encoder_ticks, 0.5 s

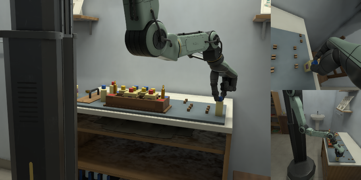R joints -46 8 88 -9 -60 15, 480 395 95, 0 0 -100, 84 54 0, 6, tips 19 37 149, 21 72 150, 8 53 88, -14 49 78. Torso joints 808. Base. Camera 113 -706 327, 1 98 -19, 100 0 3
1529,2139,3050,1943,1367,2222,6,19,37,149,21,72,150,8,53,88,-14,49,78,808,0,0,2048

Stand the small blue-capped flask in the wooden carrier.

1518,2132,3129,1960,1299,2191,0,20,49,146,23,61,147,8,53,80,-14,50,72,808,0,0,2048
